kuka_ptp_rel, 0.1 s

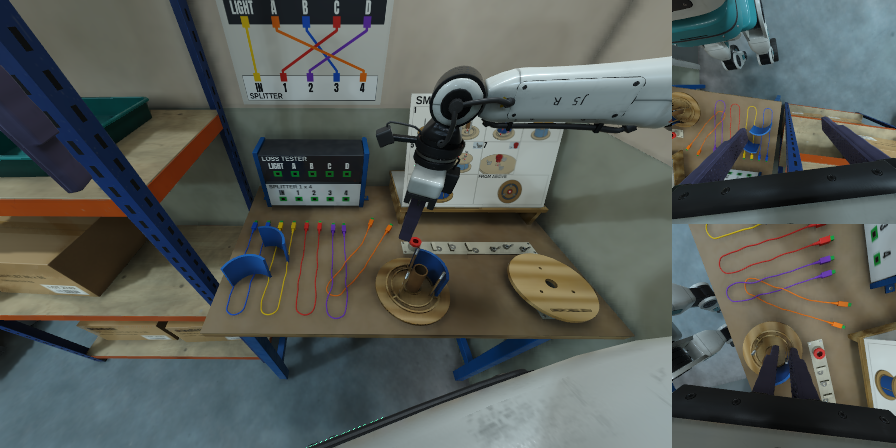R joints 119 56 -117 113 -75 81 3, 416 -258 165, 0 3 -100, 76 -65 -2, 18. L joints 153 41 -120 96 -45 102 -133, 380 231 404, 0 0 -100, 0 100 0, 128. Torso joints 369. Base. Camera 148 -22 519, 67 -19 -72, -28 -96 0

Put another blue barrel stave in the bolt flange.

R: PTP_REL {A1 -1.56, A2 -3.48, A3 1.53, A4 -1.82, A5 0.92, A6 -1.19, A7 -1.19}
